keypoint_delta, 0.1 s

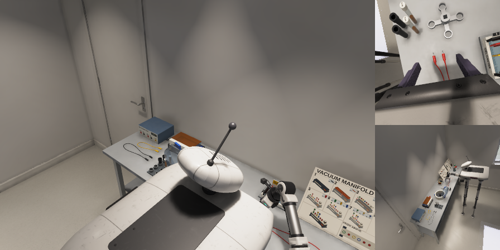R 370 1052 904, -38 87 32, 66 1 75, 89. Base. Camera 1177, 0 52 85, 100 1 0

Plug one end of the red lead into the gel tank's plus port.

R529548487512494527475492488 B500500500
